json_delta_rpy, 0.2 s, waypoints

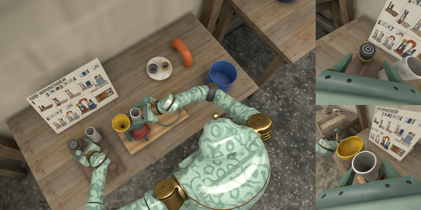R 482 157 290, 41 70 -59, 86 -51 -1, 72. L 544 474 129, 74 31 -60, 39 -92 2, 90. Base. Camera 111 283 1495, 27 -19 -94, -57 -82 0

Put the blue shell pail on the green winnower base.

{"right": {"position": {"x": -10.4, "y": -18.0, "z": 14.6}, "rotation": {"roll": 0.0, "pitch": 0.0, "yaw": -0.2}}, "left": {"position": {"x": 0.1, "y": -0.1, "z": -0.2}}}
